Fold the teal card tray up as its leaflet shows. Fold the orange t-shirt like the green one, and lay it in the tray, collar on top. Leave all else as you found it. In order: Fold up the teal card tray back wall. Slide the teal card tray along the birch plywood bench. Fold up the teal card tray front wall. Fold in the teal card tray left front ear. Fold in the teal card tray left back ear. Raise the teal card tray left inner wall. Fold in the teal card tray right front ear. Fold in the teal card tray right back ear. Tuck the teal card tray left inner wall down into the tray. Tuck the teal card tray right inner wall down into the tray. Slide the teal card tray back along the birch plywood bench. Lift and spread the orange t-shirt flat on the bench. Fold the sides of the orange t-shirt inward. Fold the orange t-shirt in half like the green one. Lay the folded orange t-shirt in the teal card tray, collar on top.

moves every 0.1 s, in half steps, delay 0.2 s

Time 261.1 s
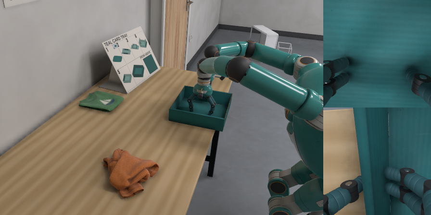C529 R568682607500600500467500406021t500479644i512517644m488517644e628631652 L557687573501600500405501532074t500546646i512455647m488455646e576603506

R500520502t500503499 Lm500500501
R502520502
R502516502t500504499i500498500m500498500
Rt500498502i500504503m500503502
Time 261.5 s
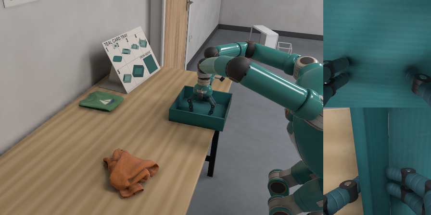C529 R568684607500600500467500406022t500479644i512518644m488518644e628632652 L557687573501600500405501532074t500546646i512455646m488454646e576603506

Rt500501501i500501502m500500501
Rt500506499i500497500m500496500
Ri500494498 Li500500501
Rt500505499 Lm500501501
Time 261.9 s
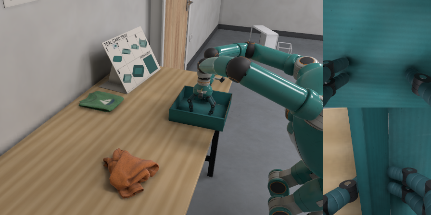C529 R568685606500600499467499406026t500477645i512521646m488521646e628632652 L557687573501600500405501532074t500546646i512455646m488454647e576603505

R500502502t500504499i500496499m500496499
R499500504t500506499i500494499m500494499
R501500506496500501500t500516494i500487496m500487496 Lm500501500
R503500508494500503500t500526488i500478492m500478492
R503500510492500503500t500528485i500476489m500476489
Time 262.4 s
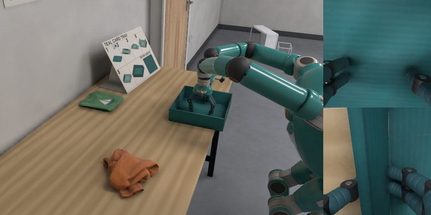C529 R568685607500600499467499406024t500479645i512520646m488520646e628632652 L557687573502600500405502532074t500546646i512455647m488455647e576603505

R501500510492500501500t500528485i500475489m500475489
R501500510494500501500t500527486i500475489m500475489
R503498510494500501500
R503498510496500501500t500525487i500475489
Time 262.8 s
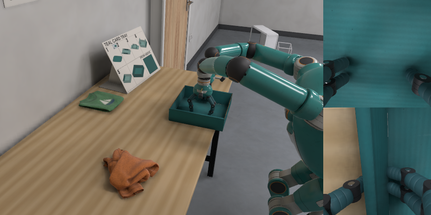C529 R568685608498600493467493406018t500483643i512518646m488518646e631633655 L557687574502600500405501532074t500546646i512455647m488455647e576604506

R501498510496500501500
hold
Rt500521489
Rt500522489i500478490m500478491
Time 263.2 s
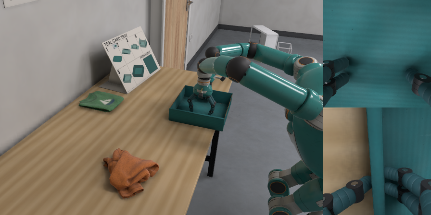C529 R569685609497599490468489406009t500488642i512514645m488514645e633633657 L557687574502600500405501532074t500546646i512455647m488455647e576603506

Lm500502500
hold
Rt500522488i500480490
Rm500480490 Li500499500
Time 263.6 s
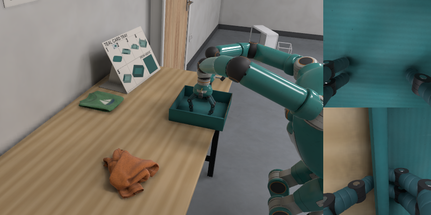C529 R569685609497599490468489406003t500490642i512510644m488510644e633633657 L557687574502600500405501532074t500546646i512455647m488455647e576603506

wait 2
R500500500506500497500
R500502498515500496500 Lt500499500
R498504498517500494500
R498504498517500494500
R498506498519500492500e475488476
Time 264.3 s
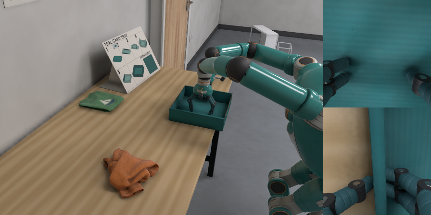C529 R569685609498600495467495406003t500490642i512510644m488510644e631633656 L557687574501600500405501532074t500546645i512455646m488455646e576603506

R498508498519500492500 Lm500502501
R498510500519500494500
R498512500517500494500
hold
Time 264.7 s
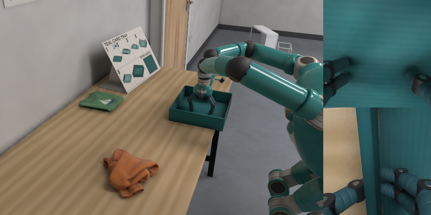C529 R569685609503600508468509406003t500489643i512509644m488509644e626631651 L557687574501600500405501532074t500546645i512455646m488455646e576603506

Rt500524487m500482492
R500512502502500498500
Li500498501
R500510502t500519491i500486494m500486495
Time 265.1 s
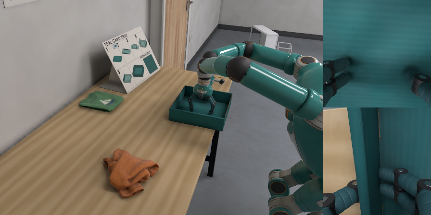C529 R569686609505599515468516407003t500488643i512509643m488509643e623630648 L557687574501600500405501532073t500546646i512456646m488455647e576603506

R499506504496500499500t500507497i500495498m500495498
R499502504492500501500t500499500i500501500m500501500
R499500504494500501500t500498500i500502500m500502500 Lm500501500
R499502504496500501500t500497500i500503500m500503500
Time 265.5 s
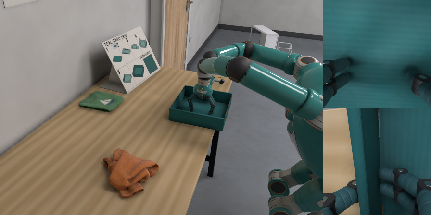C529 R569685609505599515468516407004t500488644i512509643m488509644e623630648 L557687574502600500405501532073t500546645i512455647m488455647e576603506

R500502502496500501500t500496500i500503500m500503500
R500498502494500501500t500492501i500509501m500510501
R500482502492500503500t500492501i500512502m500512502
R500468502487500504500t500493501i500510502m500510502 Li500498500
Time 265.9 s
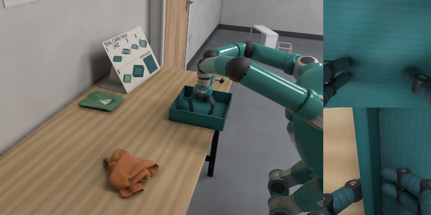C529 R569685609504599511468512406011t500485644i512513644m488513644e625631650 L557687574502600500405501532073t500546645i512455647m488455647e576603506

R500460502487500504500t500496501i500505502m500505502 Lt500501500
R502460500487500504500m500501501
R502462502487500504500
R499464504485500504500t500499500
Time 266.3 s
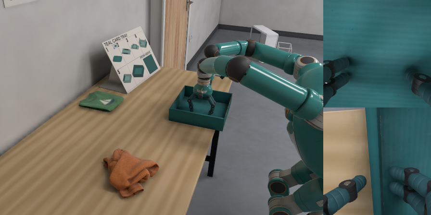C529 R569679609501600503467503405030t500476645i512524646m488524646e628629653 L557687574501600500405501532073t500546645i512455647m488455647e576603506

R499466504485500504500
R501470506487500504500
R503482510485500504500
R506498519485500504500 Li500498501
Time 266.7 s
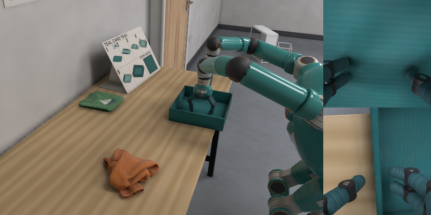C529 R569671610497600493468492406031t500475645i512524647m488524647e632627655 L557687574501600500405501532074t500546645i512455646m488455646e576603506

R507506523485500504500
R507506521485500504500
R504504513
hold
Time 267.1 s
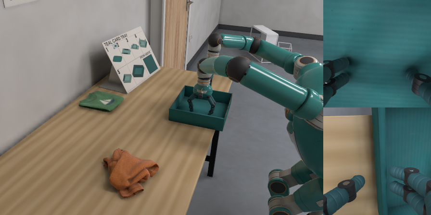C529 R570669613494598482468481407031t500475645i512524647m488524647e638628660 L557687574501600500405501532074t500546645i512455647m488455646e576603506

R498500500498500500500
hold
Lm500502501
R498502500
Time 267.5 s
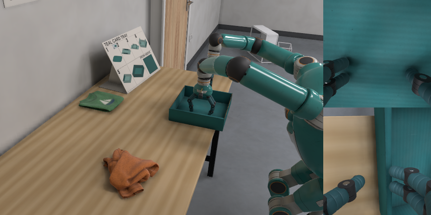C529 R571670615493597478468477408031t500475645i512524647m488524647e640628661 L557687574502600500405501532074t500546645i512455647m488455647e576603506

R498510500
R500518500e504500503
R500518500
R500512500 Lm500502500
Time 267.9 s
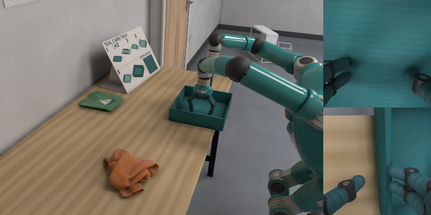C529 R571670615493597478468477408031t500475645i512524647m488524647e640629661 L557687574502600500405501532074t500546645i512455647m488455647e576603506

R500516502
R500518502m500501500 Li500497500
R500522502
R500524502m500501501
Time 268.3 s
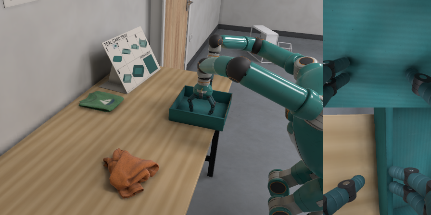C529 R571672614492597477469476408031t500475645i512523646m488523646e641629662 L557687574502600500405501532074t500546645i512455647m488455647e576604506

Ri500501501
Lm500501500
hold
Rm500501502 Li500496500
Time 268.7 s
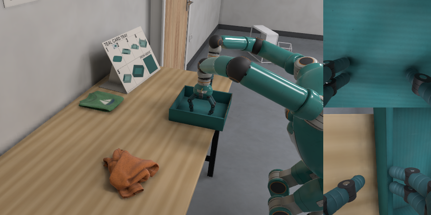C529 R570672614492597476469475408031t500475645i512524646m488524646e641629662 L557687574501600500405501532073t500546645i512456647m488456647e576604506

R500518502i500501502
R500506502
R499494504
R500480502i500500501
R500470502
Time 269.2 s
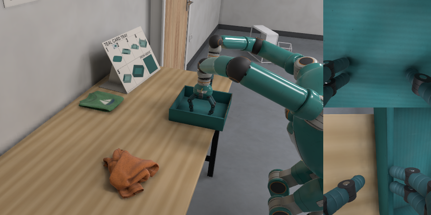C529 R571672615492597477468475408032t500475645i512524647m488524647e641629662 L557687574501600500405501532074t500546645i512455646m488455646e576604506

R500478502i500499499m500499499
R500492500 Li500497501
hold
Lm500502501
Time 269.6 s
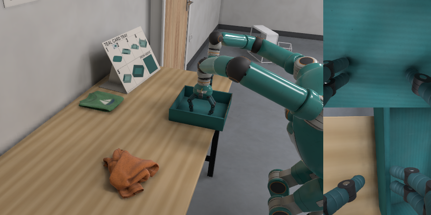C529 R571667615493597478468477408032t500475645i512524648m488525647e640627661 L557687574501600500405501532074t500546645i512455646m488455646e576604506

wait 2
B501500500
B503500500
B504500500
B504500500
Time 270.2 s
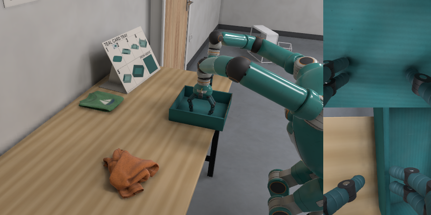C529 R571667615493597478468477408031t500475645i512524647m488524647e640627661 L557687574501600500405501532075t500546645i512454647m488454647e576604506

Lt500499500m500502500 B504500500
Lt500493500i500507500m500507500 B505500500
Lt500485499i500514500m500513500 B507500500
Lt500479497i500521499m500518499 B508500500
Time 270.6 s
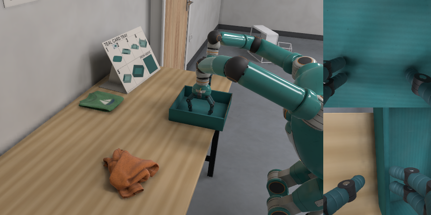C529 R569667616493597478468477408031t500475645i512524647m488524647e639627662 L555687574502600500405502532077t500545645i512450647m488451647e574603506

Lt500487498i500517499m500515499 B508500500
Lt500499500i500508500m500507500 B508500500
Lt500518502i500493500m500492500 B509500500
Lt500518502i500490501m500488501 B509500500
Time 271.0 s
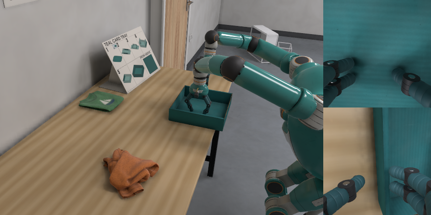C529 R566667617493597478468477408031t500475645i512524647m488524647e636627663 L552687575502600500405502532046t500527643i512463646m488465646e571603507

Lt500514501i500490500m500489500 B510500500
Lt500507500m500492500 B510500500
Lt500506500i500498500m500496500 B510500500
Lt500506500i500502500 B510501500
